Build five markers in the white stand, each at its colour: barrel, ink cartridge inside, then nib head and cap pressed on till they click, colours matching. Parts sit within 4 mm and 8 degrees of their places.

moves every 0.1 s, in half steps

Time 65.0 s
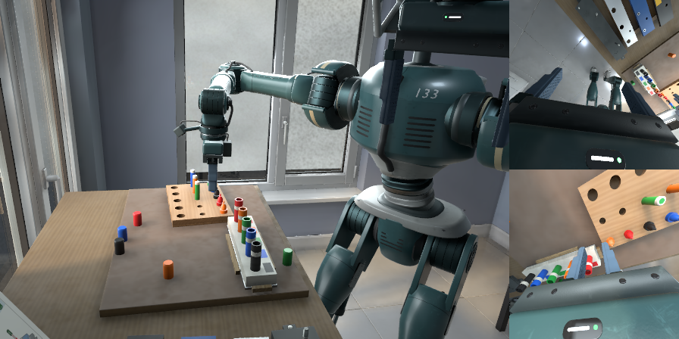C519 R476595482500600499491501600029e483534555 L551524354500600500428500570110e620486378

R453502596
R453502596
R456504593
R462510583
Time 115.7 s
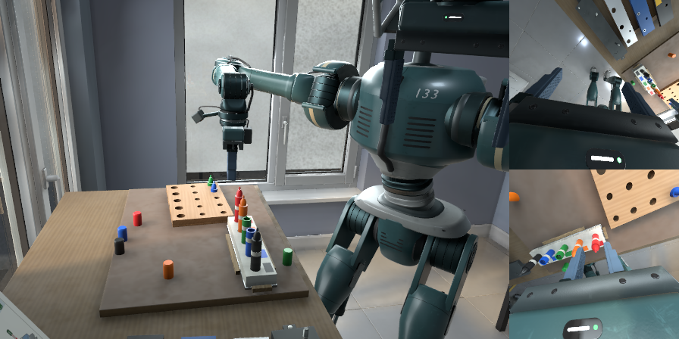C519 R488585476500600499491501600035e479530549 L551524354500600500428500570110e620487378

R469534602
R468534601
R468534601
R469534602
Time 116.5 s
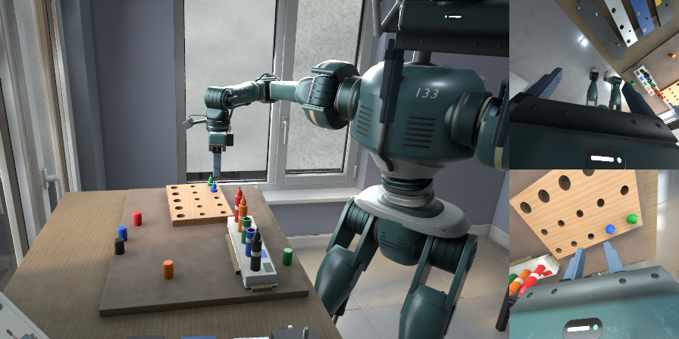C519 R475600518501600500491500600035e511545582 L551523354500600500428500570110e620486378

R480536567
R488534539
R495530519
R498522506
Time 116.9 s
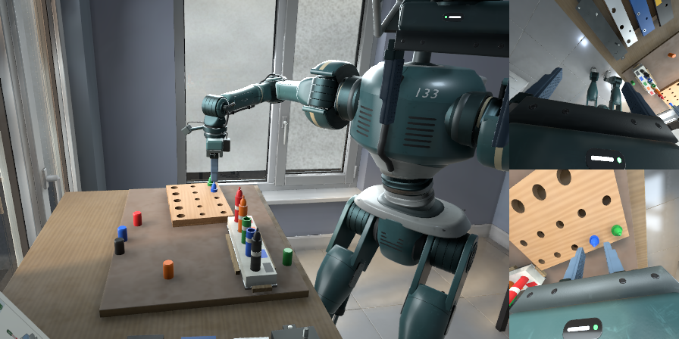C519 R473607525500600500491500600035e518545586 L551524354500600500428500570110e620486378

R499512502
hold
hold
hold
R501516498e500506500
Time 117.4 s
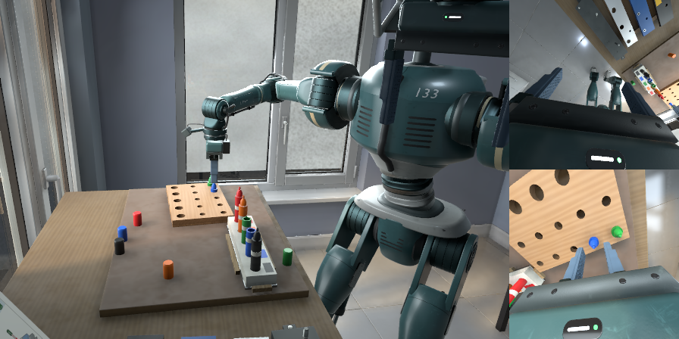C519 R473607525500600500491500600035e518545586 L551524354500600500428500570110e620486378

R501530498e497508497
R500536500
R498536499
R500528500
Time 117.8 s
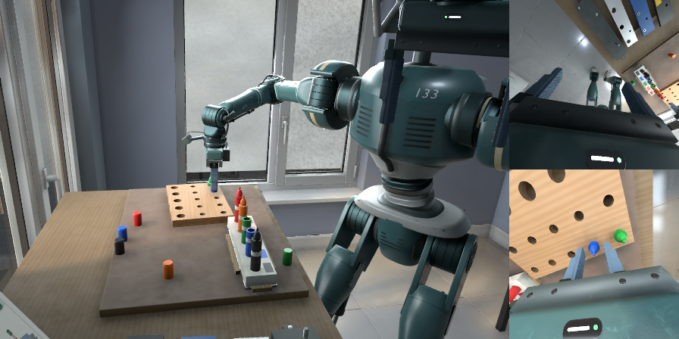C519 R473614525500600500491500600035e516546585 L551523354500600500428500570110e620486378

R500516500
R500506500
hold
hold
R500500500500500500478
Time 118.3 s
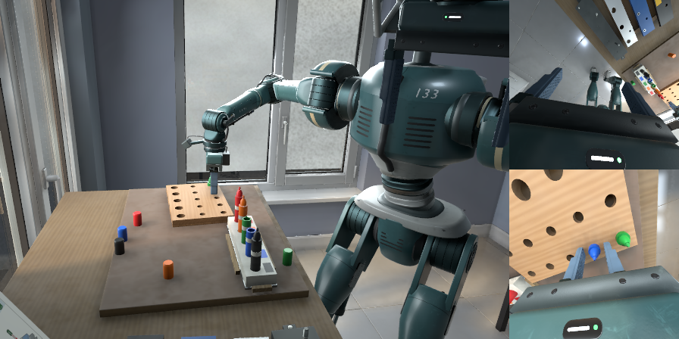C519 R473616525500600500491500600035e516545585 L551524354500600500428500570110e620486378

hold
hold
hold
hold
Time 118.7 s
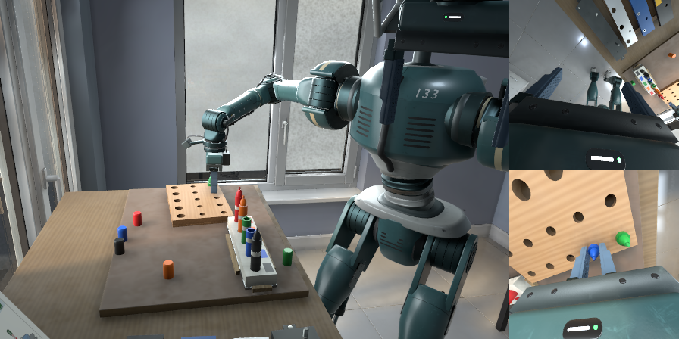C519 R473616525500600500491500600019e516545585 L551524354500600500428500570110e620486378

hold
R500496500500500500493
R501480498
R503458497
R504432485e502502501
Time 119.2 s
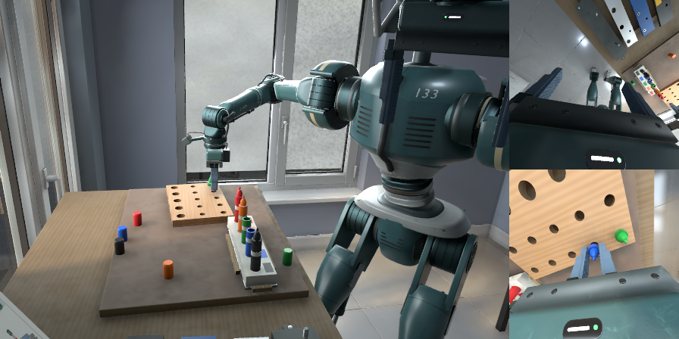C519 R473612525500600500491500600019e517545585 L551524354500600500428500570110e620486378

R508416472e490508494
R514414455
R520420436
R526434420
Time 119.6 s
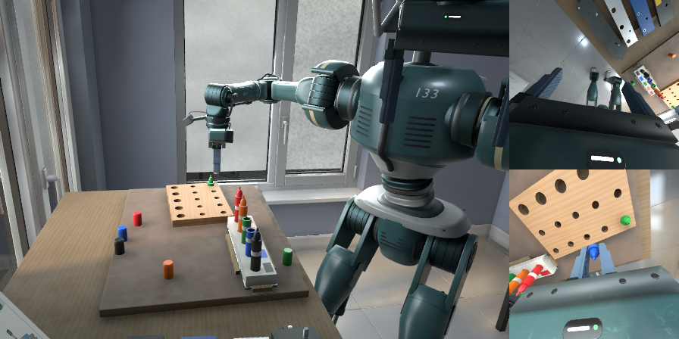C519 R476595516500600500491500600019e511545582 L551523354500600500428500570110e620486378

R528448411
R530462405
R532472399497500500500
R535482396
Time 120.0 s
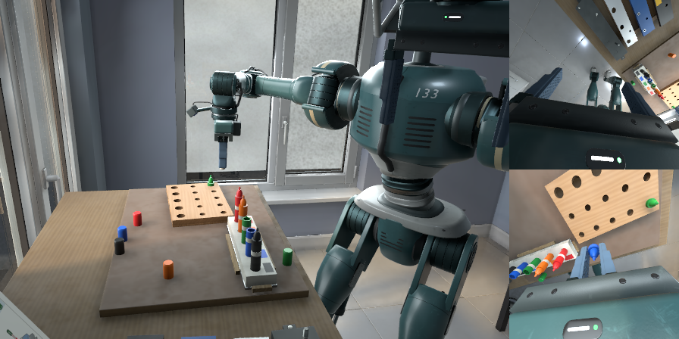C519 R482586497500600501491499600019e495539570 L551524354500600500428500570110e620486378

R535490396
R535494396
R533496395e440460395
R533496395
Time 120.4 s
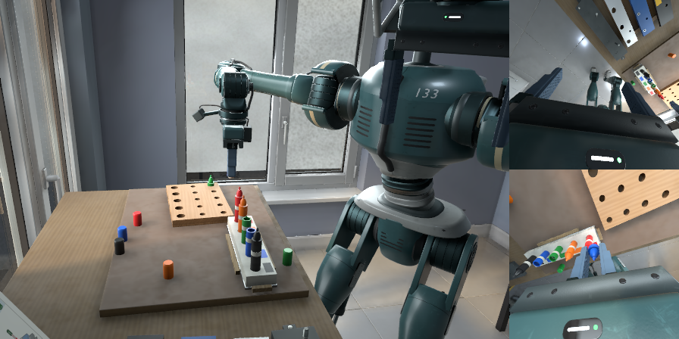C519 R490584475500600500491500600019e480531550 L551524354500600500428500570110e620486378

R532496396
R534498398
R535498396
R535502396
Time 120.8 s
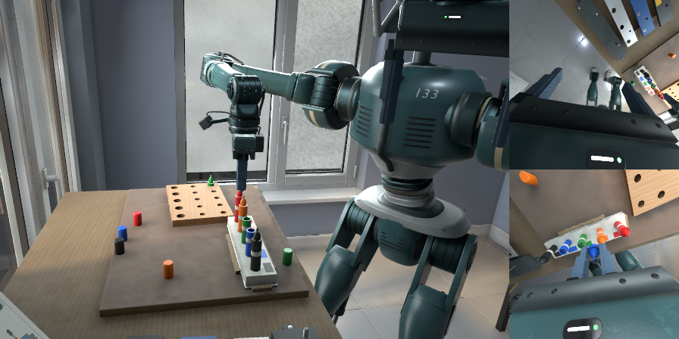C519 R497584454500600501491499600019e473526525 L551523354500600500428500570110e620486378

R534508400e498486391
R527522418e502496413
R519534440e504506436
R510538466
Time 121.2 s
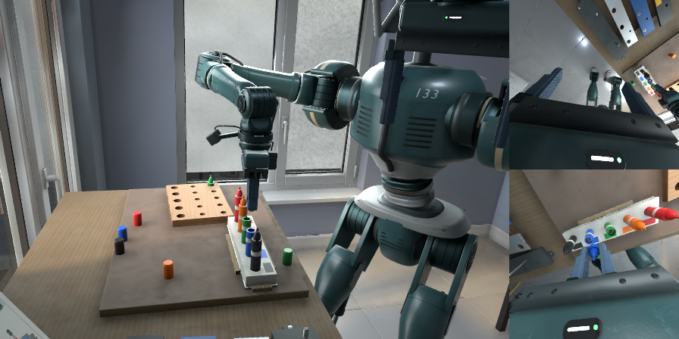C519 R502588436500600501491499600019e473525505 L551524354500600500428500570110e620486378

R504532485
R500522497
R500514500
hold
